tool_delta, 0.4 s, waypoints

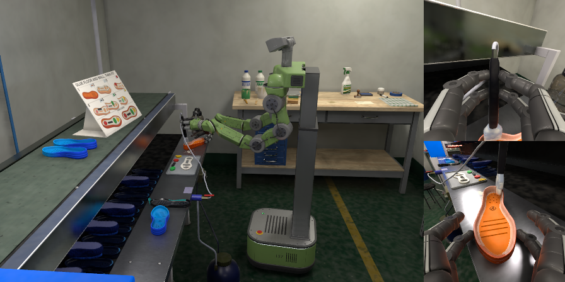R -93 838 2441, -55 35 -76, -81 0 59, 103, tips 18 -57 146, 18 62 147, -18 45 147, -18 -44 147. L -194 687 2340, -77 9 63, 63 -8 77, 9, tips 18 12 145, 18 -13 145, -18 -14 146, -18 13 145. Base. Camera 869, 0 33 94, 100 1 0

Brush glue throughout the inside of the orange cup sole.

R500500500500500500501t500500500i500499500m500497500r500502500 L501493492496498504491t500478488i500535480m500533481r500468481 B500500500
